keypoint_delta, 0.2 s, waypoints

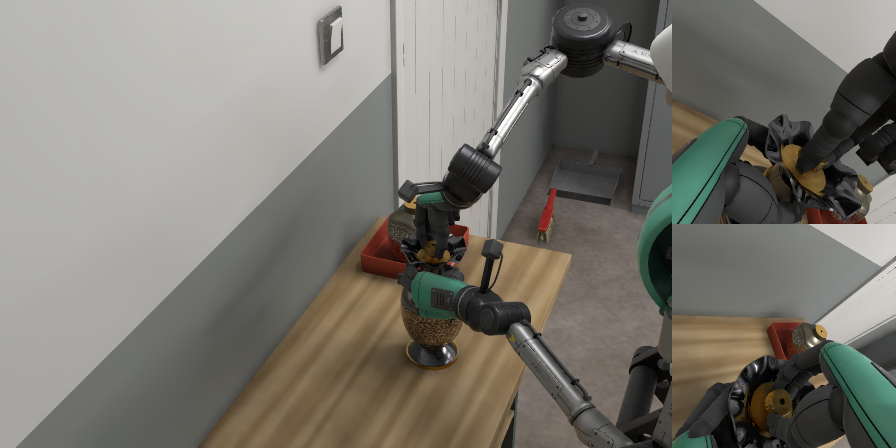R 123 860 1297, -1 100 -2, -34 1 94, 20, tips 14 29 124, 23 64 125, 6 62 124, -10 43 55, -22 41 51. L 121 906 1293, 7 31 95, 100 2 -8, 39, tips 15 -19 124, 24 -72 126, 7 -74 125, -10 -43 56, -22 -42 51. Base. Camera 1094, -3 53 85, 100 5 0

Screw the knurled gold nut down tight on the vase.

R499500500485501513519501487t503513496i500495499m499496499r500500500l501499501 L500504501485503500515504497t499471492i499512497m499515495r500501500l501501501 B500500500
